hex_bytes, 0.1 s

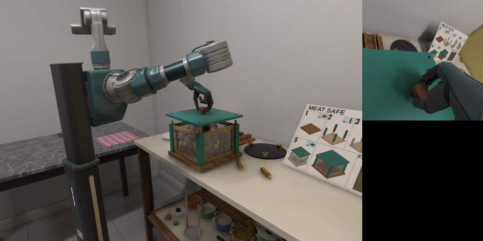R 96 219 1111, 0 100 0, 98 0 -18, 30, tips 17 25 126, 21 70 127, 3 69 128, -10 40 66, -22 39 59. Base. Camera 476, -1 24 97, 100 5 0

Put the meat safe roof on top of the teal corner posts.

8057F8824800800800D8C800800800800800800800800800800800800800800800800800800
